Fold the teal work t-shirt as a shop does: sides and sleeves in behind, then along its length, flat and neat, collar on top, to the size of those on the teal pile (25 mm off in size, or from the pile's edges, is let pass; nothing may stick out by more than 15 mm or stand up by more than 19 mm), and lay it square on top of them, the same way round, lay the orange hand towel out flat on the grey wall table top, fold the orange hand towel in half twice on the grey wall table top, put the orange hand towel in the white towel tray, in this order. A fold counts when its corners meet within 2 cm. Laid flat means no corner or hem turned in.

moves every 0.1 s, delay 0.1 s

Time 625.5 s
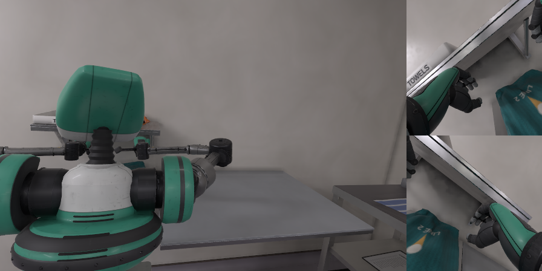C511 R422581528477568570479427565028t515525624i521568625m504568626r487569622l473571609e523560470 L369584515486568572513573433028t515475624i521432625m504432625r487431622l472430610e315565406

R502499497t500499500i500501500m500501500r500501500l500501500 L500498497t500501500i500499500m500499500r500499500l500499500
R504497493t500497500i500503500m500503500r500503500l500503500 L500497493500499500500t500503500i500497500m500497500r500497500l500497500
R508495487500501500500 L500495487500498500500
R511494482 L499494481500498500500l500497500
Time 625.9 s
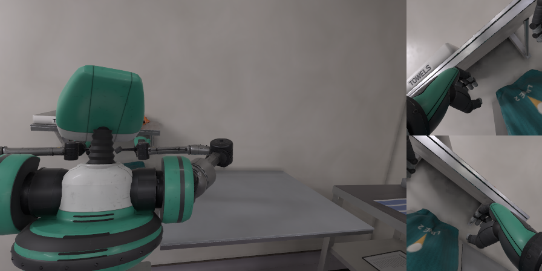C511 R422581527477568570479427565032t515524625i521570625m504570626r487570622l473573609e524560470 L369583513486568572513573433032t515476624i521430625m504430625r487429622l472428610e315565406

R515493477t500496500i500503500m500503500r500504500l500503500 L499492475500498500500t500503500i500497500m500497500r500497500l500496500
R517491474t500498500i500502500r500502500 L499490471
R519490473498500499500t500495500i500505500m500505500r500505500l500505500 L499490469499499500500t500505500i500495500m500495500r500495500l500496500e493496479
R520490474497500498500t500498500i500502500m500502500r500502500l500502500e521496484 L499490470497500499500t500502500i500498500m500498500r500498500l500498500
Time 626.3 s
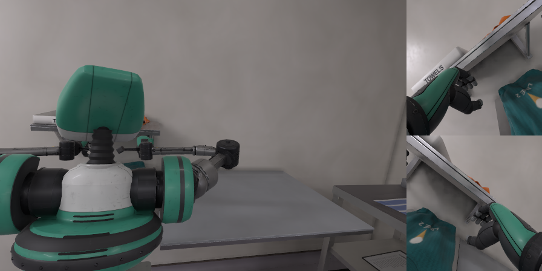C511 R429578517478568570480427565038t515521625i521573625m504573626r487574622l473576609e530560466 L369580503484568572515573434038t515479624i521427625m504427625r487426622l472424610e313565400

R521490477495499498500t500495500i500505500m500504500r500505500l500505500e521494481 L499490472494502499500t500505500i500496500m500496500r500496500l500496500e497494486
R520488479493499498500t500498500i500501500m500501500r500502500l500502500 L499489474492503499500t500502500i500498500m500498500r500498500l500498500
R519491482490499497500t500495500i500504500m500504500r500504500l500504500 L499491476490504499500t500505500i500496500m500496500r500496500l500496500
R517488484490498497500t500498500i500501500m500502500r500501500l500501500 L498487479490504499500t500502500i500498500m500498500r500498500l500498500
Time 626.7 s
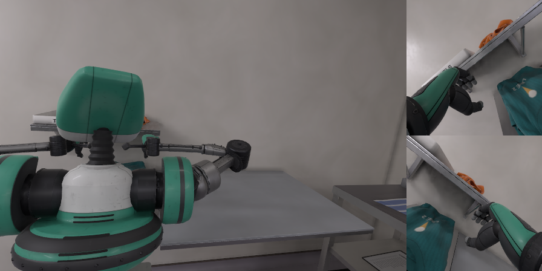C511 R437574508479574564477433570046t515516625i521577625m504577626r487578622l472580609e538558459 L369577491487574566515567427046t515483624i521423625m504423625r487422622l472420610e311564391

R515487486490498497500t500496500i500504500m500504500r500504500l500504500 L500487482489503499500t500504500i500496500m500496500r500496500l500496500
R514487488489497497500t501499500i500502500m500502500r500502500l500502500 L500487484489503498500t500502500i500498500m500498500r500498500l500498499
R511488492489497496500t501497500i500503500m500503500r500503500l500503500 L500488488490503498500t500503500i500497500m500497500r500497500l500497499
R508489494491498497500 L500490491491502499500
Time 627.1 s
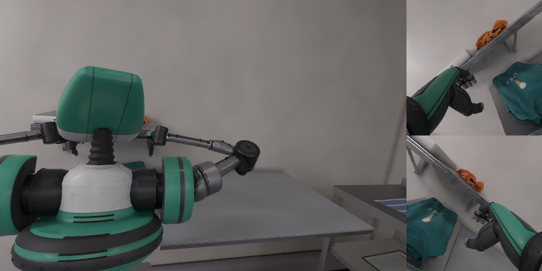C511 R444570502481583552471445578052t515513625i521580625m504581626r487581622l472584609e544558453 L369572484492583555512556418053t515487624i521419625m504419625r487419622l472417609e310562385

R505492496494499498500 L500493494493501500500l500499500
R503495498496499499500 L500495497495501500500
R502498499498499499500
L500499499
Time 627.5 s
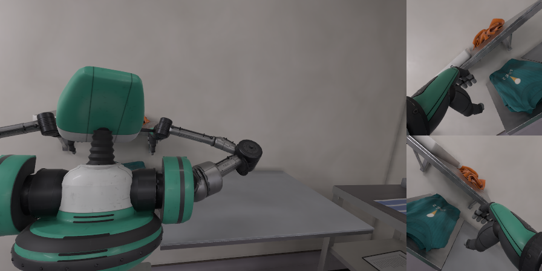C511 R446568501483588545468452582056t515512625i521582625m504582626r487582622l472585609e545557451 L370569481494588548511548413056t514488624i521418625m504418625r487417622l472415609e311560384

hold
hold
hold
R500499500
R500496500 L501496500
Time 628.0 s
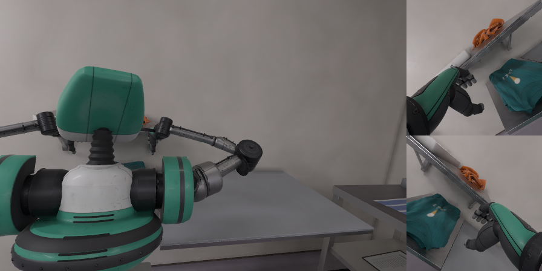C511 R446568501483588545468452582056t515512625i521582625m504582626r487582622l472585609e545557451 L370569481494588548511548413056t514488624i521418625m504418625r487417622l472415609e311560384

R500491499e499497502 L501491499e500496501
R500485498e499494502 L500484499e500492501
R500479498e499488501 L500479498501500500500e501486499
R500477498e498486500 L500477498e501483500
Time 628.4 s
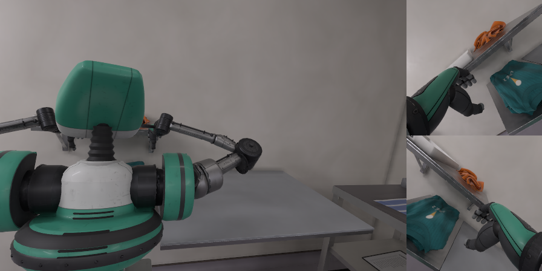C511 R446563500483588545468452582056t515512625i521582625m504582626r487582622l472585609e545555451 L370565481494588548511548413056t515488624i521418625m504418625r487417622l472415609e311558385

R500472499501500500500e498484500 L501473499e502481501
R501475500e498485499 L500474500e502482502
R500479501e499485499 L500478500e502484500
R500482500e499485499 L500482500e501485499
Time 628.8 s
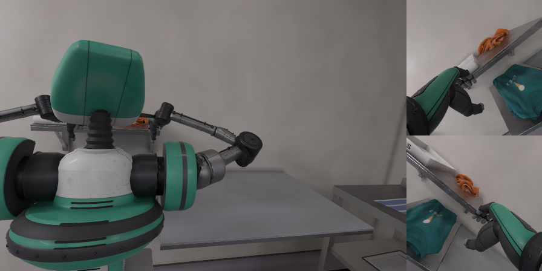C511 R446552500483587545468451581056t515512625i521582625m504582626r487582622l472585609e544549451 L370554481494587548511549413056t515488624i521418625m504418625r487417622l472415609e312551385

R500482500e499485498 L500483500e501484498
R500483499e500485498 L500483500e501484499
R500485500e500487499 L500485499e501486498
R500484500e499488499 L500484500e501488499
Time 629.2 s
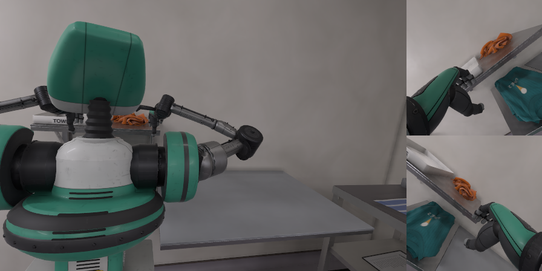C511 R446545500483587545468451581056t515512625i521582625m504582626r487582622l472585609e544543450 L370547481494587548511549413056t515488624i521418625m504418625r487417622l472415609e313545385

R500488500e500490499 L500488500e501490500
R500491500e500492499 L500491500e500492499
R500492500e500493500 L500492500e500493499
R500491500e500494500 L500491500e501494499
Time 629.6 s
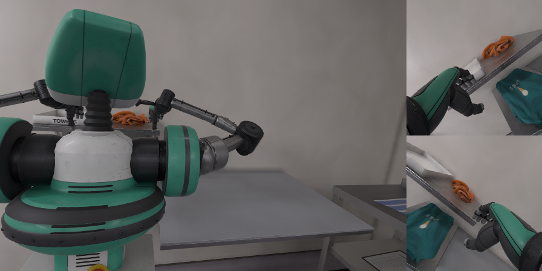C511 R446541500483587545468451581056t515512625i521582625m504582626r487582622l472585609e543539450 L370543481494587548511549413056t515488624i521418625m504418625r487417622l472415609e313541384

R500492500e500494499 L500491500e501495500
R500492500e499494499 L500491500e501494499
R500487500e499491499 L500487500500500499500e502489499
R500480500e498485499 L501481500e503484500
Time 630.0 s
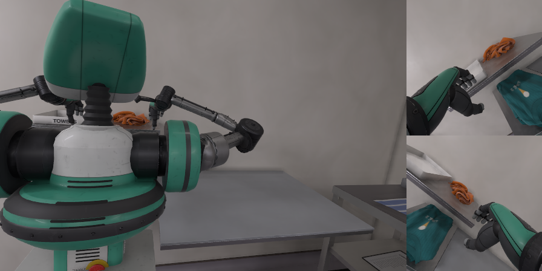C511 R446537500483587545468451581056t515512625i521582625m504582626r487582622l472585609e543536450 L370539481494587548511549413056t515488624i521418625m504418625r487417622l472415609e313538384

R500478499e498482498 L500479500e502481499
R500482499e499484498 L500483500e502484499
R500483500e498486499 L499482500e502485499
R499482501e498485499 L500481500e502485500
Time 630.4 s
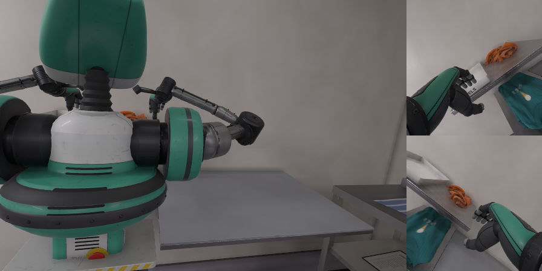C511 R446529500483587545468451581056t515512625i521582625m504582626r487582622l472585609e542530449 L370531481494587548511549413056t515488624i521418625m504418625r487417622l472415609e314532384

R499481501e498484499 L500480500e503483501
R500480500499500500500e498484499 L500480500e502483500
R501479500e498484499 L500480500e503483501
R500478500e497484500 L500478501e503483502
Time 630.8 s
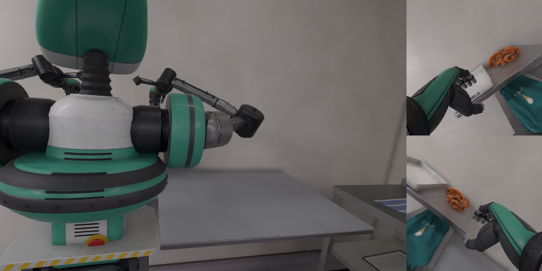C511 R446521500483588545468452582056t515512625i521582625m504582626r487582622l472585609e541524449 L370523481494587548511549413056t515488624i521418625m504418625r487417622l472415609e315525384

R499478501e497485500 L500478501e503483503
R500479501e497486501 L500479501499500500500e503485503
R500482501e497489500 L500482500e502488503
R500487500e498492500 L500487500e502490501
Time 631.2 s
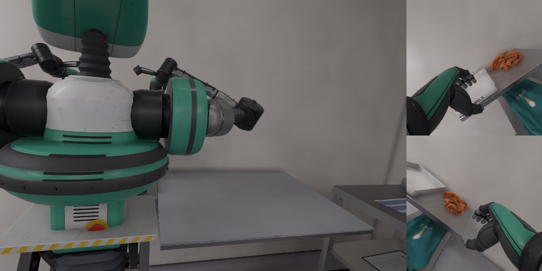C511 R446513501483588545468452582056t515512625i521582625m504582626r487582622l472585609e540518449 L370515481494588548511548413056t515488624i521418625m504418625r487417622l472415609e316519385

R500492500e497498501 L500492501e502496501
R500498500e497503501 Le501502502
L500500500
hold
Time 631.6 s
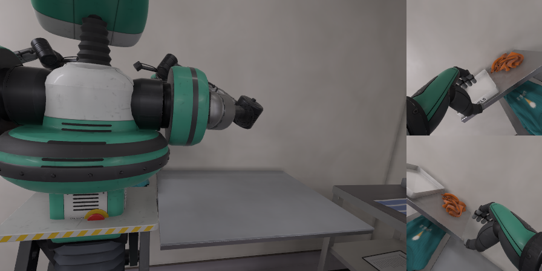C511 R446510501483588545468452582056t515512625i521582625m504582626r487582622l472585609e539516449 L370512481494588547511548413056t515488624i521418625m504418625r487417622l472415609e317516385

hold
hold
R497498504498500500500i500501500r500501500
R494499511497501499500t500498500i500502500m500502500r500502500l500501500
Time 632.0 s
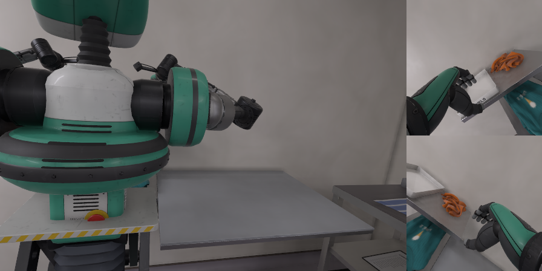C511 R446510501483588545468452582056t515512625i521582625m504582626r487582622l472585609e539517449 L370512481494588547511548413056t515488624i521418625m504418625r487417622l472415609e317517386

R487500522494502498500
R482501532491502497500i500502500l500502500
R478503540489502496500r500501500
R476504543488503496500
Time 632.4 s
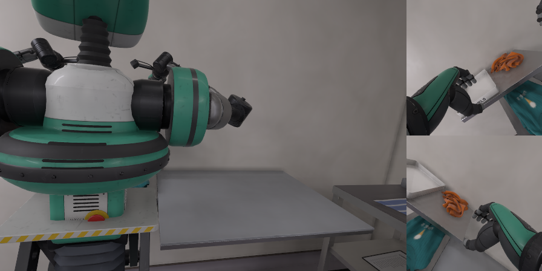C511 R440511510486593536468462587059t515510625i521584625m504584626r487584622l472587609e531516455 L370512481494588547511548413056t515488624i521418625m504418625r487417622l472415609e317517386

R476508543488504496500
R476510542489504496500
R478514539490503497500
R480515534492503497500e461491508
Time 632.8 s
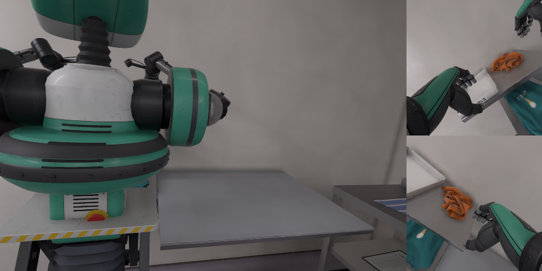C511 R431514527494598519471480594060t515510625i521584625m504584626r487585622l472587609e512513463 L370512481494588547511548413056t515488624i521418625m504418625r487417622l472415609e317517386

R486513526494502498500e472492504
R491508517497502499500
R496503508
hold
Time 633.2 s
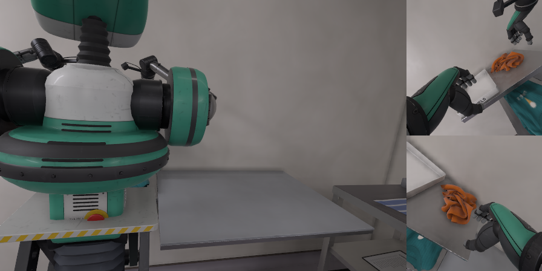C511 R425519536497599511473489596060t515510625i521584625m504584626r487585622l472587609e499510465 L370512481494588547511548413056t515488624i521418625m504418625r487417622l472415609e317517386

hold
hold
R500500500
hold
hold
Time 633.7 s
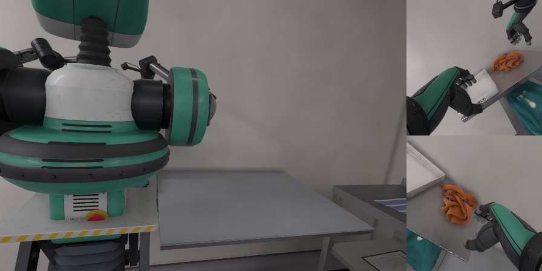C511 R425519536497599511473488596060t515510625i521584625m504584626r487585622l472587609e498510465 L370512481494588547511548413056t515488624i521418625m504418625r487417622l472415609e317517386

B502500500
B508500500
B517500500
B525500500
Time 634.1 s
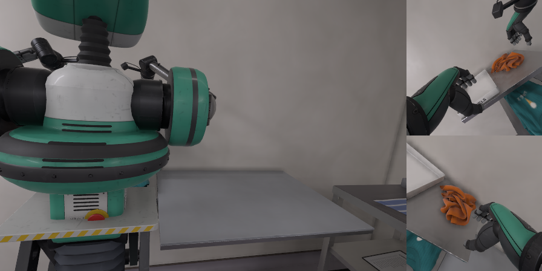C511 R425519537496599512473488596060t515510625i521584625m504584626r487585622l472587609e498510466 L369511482494588548511548413056t515488624i521418625m504418625r487417622l472415609e316517387

L498502506 B531500500
B535500500
B535500500
B533500500
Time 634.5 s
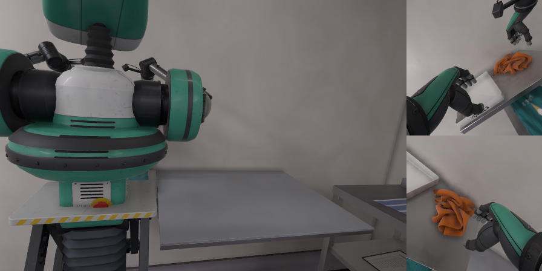C511 R421520551497599511473488596060t515510625i521584625m504584626r487585622l472587609e495510477 L366512496494588547511548413056t515488624i521418625m504418625r487417622l472415609e313517398

B528500500
B521500500
B512500500
hold
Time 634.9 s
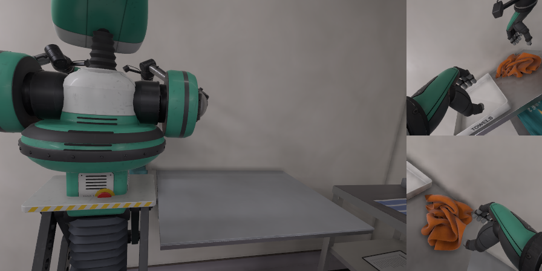C511 R418520561497599511473488596060t515510625i521584625m504584626r487585622l472587609e492510488 L363512506494588547511547413056t515488624i521418625m504418625r487417622l472415609e310517409

hold
hold
hold
hold
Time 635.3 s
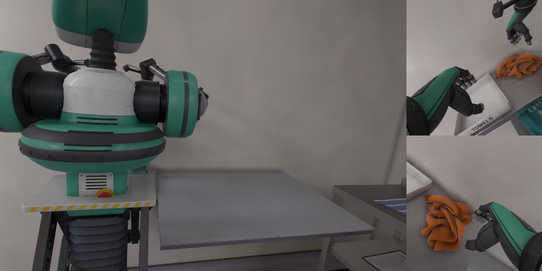C511 R418519560497599512473488596060t515510625i521584625m504584626r487585622l472587609e492510489 L363512505494588548511548413056t515488624i521418625m504418625r487417622l472415609e310517410

hold
R500501502500502500500l500499500
R500501501500504500500t500501500i500499500m500499500r500499500l500498500
R500502502499508500500
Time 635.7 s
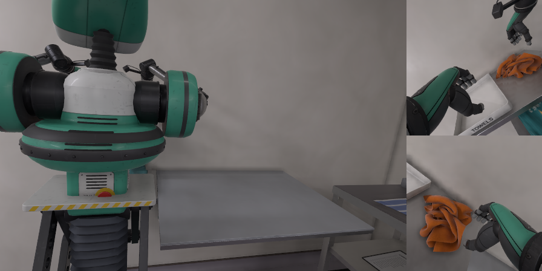C511 R418520562497599511475488596060t515510625i521584625m504584626r487585622l472586609e491510489 L363512506494588547511548413056t515488624i521418625m504418625r487417622l472415609e310517410

R499505505498512500500t500502500i500497500m500498500r500497500l500499500
R499507508498515500500t500504500l500499500
R498508510498517500500t500502500m500498500
R499508510498519499500t500503500i500498500r500498500l500498500
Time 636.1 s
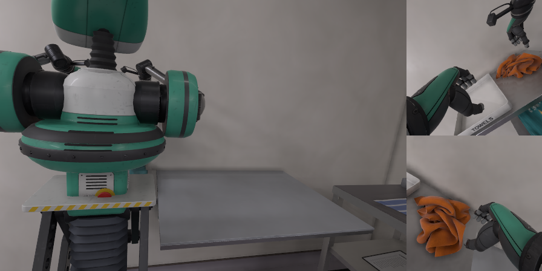C511 R418522564498600509492491599055t515512625i521582625m504582626r487582622l472585610e487509489 L363512506494588547511548413056t515488624i521418625m504418625r487417622l472415609e310517410

R499508510498519499500t500508499i500495500m501497499r500497500l500497500
R499508510498519500500t500501500i500499500m500499500
R499508510498518500500t500506499i500496500m500497499r500498500l500498500
R499507508498517500500t500499500i500499500m500498500
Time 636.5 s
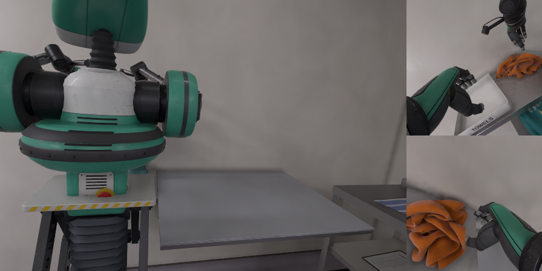C511 R417525568500600505518495598048t515517624i521579625m504580625r487579622l472581610e476507489 L363512506494588547511548413056t515488624i521418625m504418625r487417622l472415609e310517410

R499506507498514500500t500502500i500498500m500499500r500499500l500499500
R500504505499510499500t500498500m500499500r500499500
R500502503500506499500m500499500
hold
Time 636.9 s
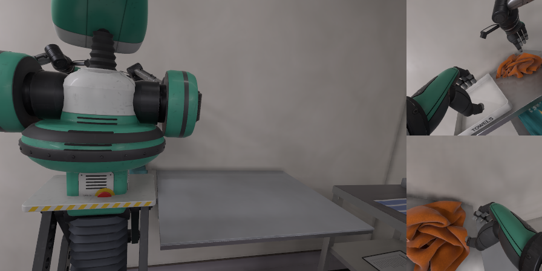C511 R417528570501600502535497594045t515517624i521577625m504578625r487578622l472580610e465504486 L363512506494588547511548413056t515488624i521418625m504418625r487417622l472415609e310517410

hold
R501500500
hold
hold
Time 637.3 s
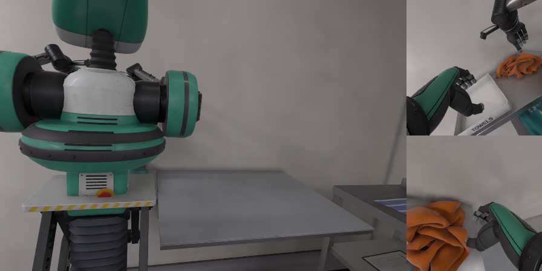C511 R417528571501600503536497593046t515516624i521577625m504577625r487578622l472580610e464504485 L363512506494588547511548413056t515488624i521418625m504418625r487417622l472415609e310517410

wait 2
R498502500500498500500r500499500l500499500
R497505500499495501500t500504500i500498500m500499500r500498500l500498500
R495511499499493501500t500502500i500499500m500498500l500499500
R495516499499491501500t500504500i500498500m500499500l500498500
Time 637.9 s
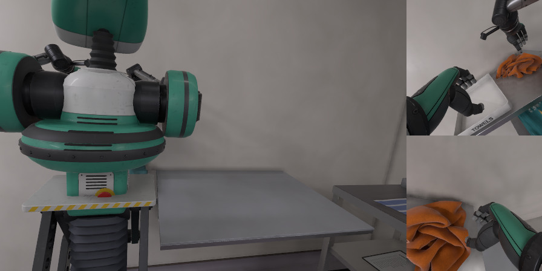C511 R416529571501600502533497594045t515517624i521576625m504577625r487577622l472580610e464504486 L363512506494588547511548413056t515488624i521418625m504418625r487417622l472415609e310517410

R495521499500493500500t500508499i500495500m500497500l500499500
R497524499t500499500i501500500m500499500
R497522499500499500500i500501500
R499516500m500501500
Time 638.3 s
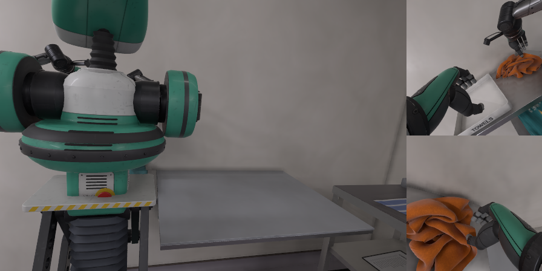C511 R415537570501600502525498597036t515523624i521573625m504575625r487576622l472578609e468510487 L363512506494588547511548413056t515488624i521418625m504418625r487417622l472415609e310517410

R499509500
hold
hold
Rt500502500i500498500m500498500r500497500l500498500
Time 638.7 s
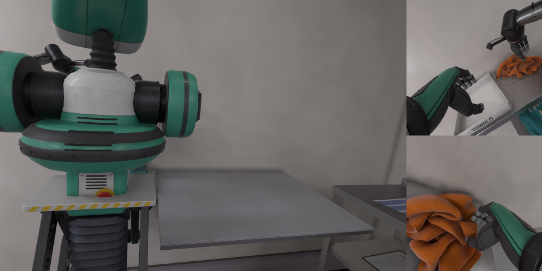C511 R414542570501600502525498597043t515518624i521575625m504575625r487576622l472578609e468512487 L363512506494588547511548413056t515488624i521418625m504418625r487417622l472415609e310517410

Rt500504500i500495500m500496500r500495500l500496500
Rt500507500i500493500m500493500r500492500l500494500
Rt500509500i500495500m500496500l500494500
Rt500505500i500494500m500494500r500493500l500494500
Rt500508500i500493500m500490500r500494500l500490500
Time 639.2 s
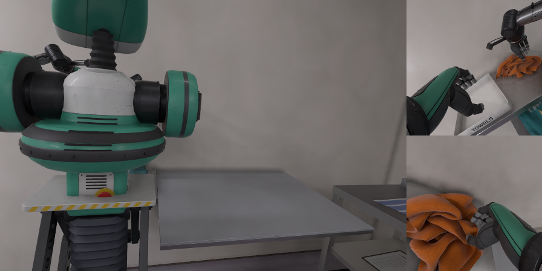C511 R414542570501600502525498597030t515524624i521569625m504570625r487569622l472572609e468512487 L363512506494588547511548413056t515488624i521418625m504418625r487417622l472415609e310517410

Rt500502500i500495500m500496500r500494500l500494500
Rt500503500i500495500m500495500r500494500l501494500
Rt500503500i500495500m500495500r500494500l501494500
Ri500495500m500495500r500494500l500494500
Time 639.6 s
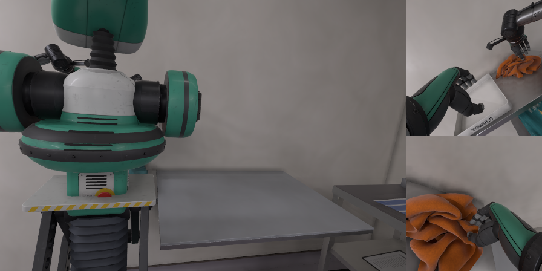C511 R414542570501600502525498597019t515529624i521563625m504563625r487562622l472564610e468512487 L363512506494588547511548413056t515488624i521418625m504418625r487417622l472415609e310517410

Rt500503500i500495500m500495500r500494500l500494500
Rt500504500i500495500m500495500r500494500l500494500
Rt500504500i500495500m500495500r500494500l500494500
Rt500504500i500494500m500495500r500494499l500494499
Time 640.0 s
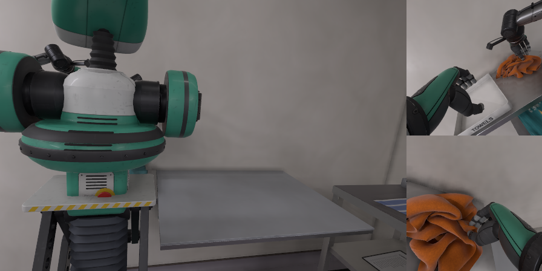C511 R414542570501600502525498597009t515533624i521557626m504557625r487554622l472556610e468512487 L363512506494588547511548413056t515488624i521418625m504418625r487417622l472415609e310517410

Rt500505500i500494499m500495500r500494499l500495499
Rt500505500i500493499m500494500
Rt500507499i500494498m500494499
Rt501510497i499494498m500496498
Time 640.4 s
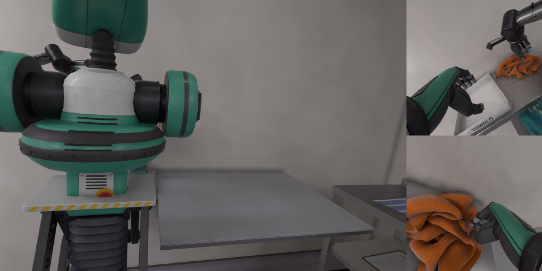C511 R414542570501600502525498597004t515534625i521552626m504552627r487547621l472550609e468512487 L363512506494588547511548413056t515488624i521418625m504418625r487417622l472415609e310517410

Rt502524491i498487495m501493496
Rt504535484i498481492m501490494
Rt505537482i498479490m501488494
R501498499
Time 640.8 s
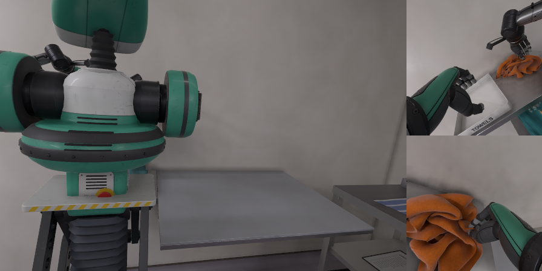C511 R414542570501600502525498597000t514536625i520551626m503551626r487547621l472549609e468512487 L363512506494588547511548413056t515488624i521418625m504418625r487417622l472415609e310517410

R501496499t505537482
R502491499
R503485499
R505480498e504487501
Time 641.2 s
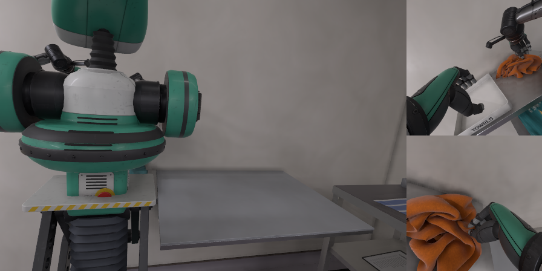C511 R415539570500600502525498597000t514537625i522550626m501551626r487547621l472549609e469512487 L363512506494588547511548413056t515488624i521418625m504418625r487417622l472415609e310517410

R506478498
R507477498
R507478497501499500500
R508478497502498500500
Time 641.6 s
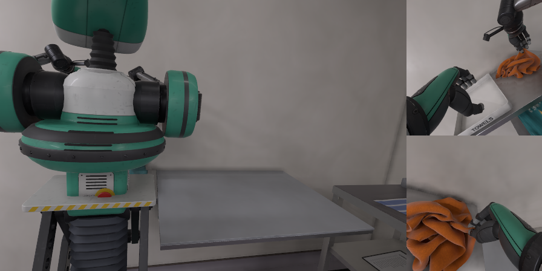C511 R417531569500600502525498597000t514537625i522550626m501551626r487547621l472549609e470507487 L363512506494588547511548413056t515488624i521418625m504418625r487417622l472415609e310517410

R510480498502497499500
R510482498502497499500
R509485498502498500500
R506489498502498500500
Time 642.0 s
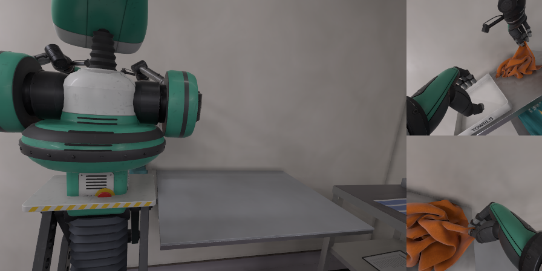C511 R421523568501600506521494598000t514537625i522550626m501551626r487547621l472549609e475505488 L363512506494588547511548413056t515488624i521418625m504418625r487417622l472415609e310517410

R505493499i497480490
R502496499501499499500
hold
hold
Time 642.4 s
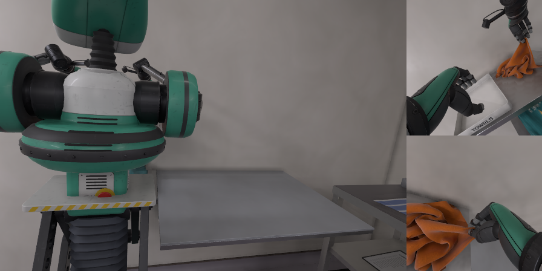C511 R422520568502600508519492598000t514537625i522551626m501551626r487547621l472549609e478505489 L363512506494588547511548413056t515488624i521418625m504418625r487417622l472415609e310517410

hold
hold
R502497500
R503495500501500500500
R505490499502500500500
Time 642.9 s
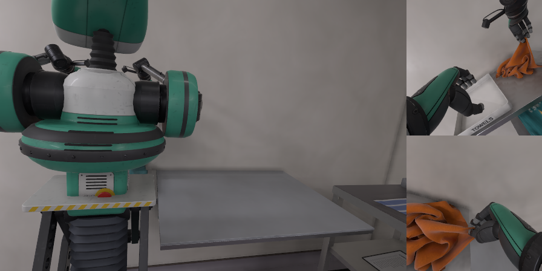C511 R423520568502600508519492598000t514537625i521551626m501551626r487547621l472549609e478504489 L363512506494588547511548413056t515488624i521418625m504418625r487417622l472415609e310517410

R506485499502499500500
R510480498503499500500
R512477498503499500500
R514475498504499499500
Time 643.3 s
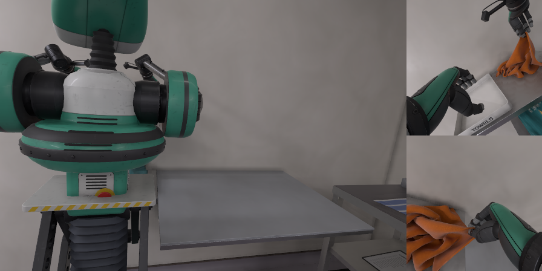C511 R426514568502599512518488598000t514537625i521551626m501551626r487547621l472549609e481503489 L363512506494588547511548413056t515488624i521418625m504418625r487417622l472415609e310517410

R515475498504498499500
R516477498504498499500
R518478499503499500500
R518480498503499500500
